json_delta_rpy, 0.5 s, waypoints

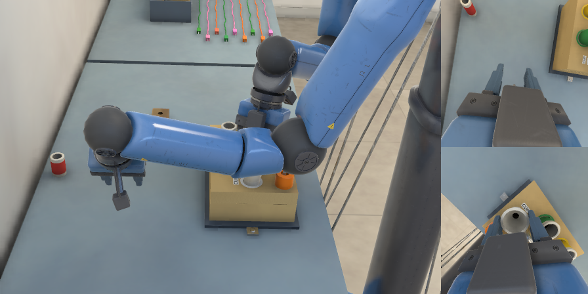R 286 91 135, 15 26 -96, 87 -49 0, 57. L 540 171 150, 0 -57 -82, -100 0 0, 46. Base. Camera 398 1070 827, -4 -83 -56, -100 2 4

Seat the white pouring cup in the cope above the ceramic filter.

{"right": {"position": {"x": 0.2, "y": 0.1, "z": -5.5}, "rotation": {"roll": 0.1, "pitch": 0.0, "yaw": 0.0}, "grip": 0.71}, "left": {"position": {"x": 0.1, "y": 0.0, "z": 0.0}}, "base": {"forward": 0.0, "left": -0.1, "turn_left": 0.0}}
